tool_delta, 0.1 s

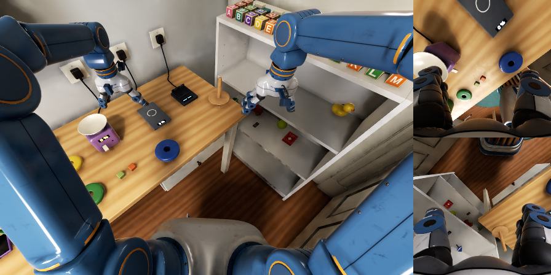R 185 391 386, 0 100 0, -100 0 5, 115, tips 0 -72 116, 15 70 117, -15 70 117. L -301 434 459, 0 100 0, 100 0 -5, 115, tips 0 72 116, 15 -71 117, -15 -71 117. Camera 659, -1 82 57, 100 1 0

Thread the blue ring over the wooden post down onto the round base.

R500500520500500500500 L500500520500500500500
